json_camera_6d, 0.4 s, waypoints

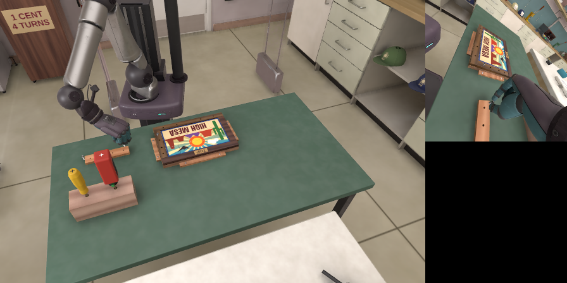R -326 1 1055, 0 69 72, 100 6 -6, 0, tips 15 35 125, 17 56 125, 6 44 72, -10 40 64, -21 39 57. Base. Camera 1675, 0 -69 -73
{"arm": {"position": [-0.326, 0.001, 1.055], "rotation": [0.080, -0.722, 0.687, 0.997, 0.057, -0.055], "gripper": 0.000, "thumb": [0.015, 0.035, 0.125], "index": [0.017, 0.056, 0.125], "middle": [0.006, 0.044, 0.072], "ring": [-0.010, 0.040, 0.064], "little": [-0.021, 0.039, 0.057]}, "base": [0.000, 0.000, 0.000]}

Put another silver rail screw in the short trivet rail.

{"arm": {"position": [-0.207, 0.000, 1.037], "rotation": [0.393, -0.669, 0.631, 0.919, 0.283, -0.274], "gripper": 0.000, "thumb": [0.015, 0.037, 0.124], "index": [0.017, 0.053, 0.124], "middle": [0.006, 0.044, 0.072], "ring": [-0.010, 0.040, 0.064], "little": [-0.021, 0.039, 0.058]}, "base": [0.000, 0.000, 0.000]}
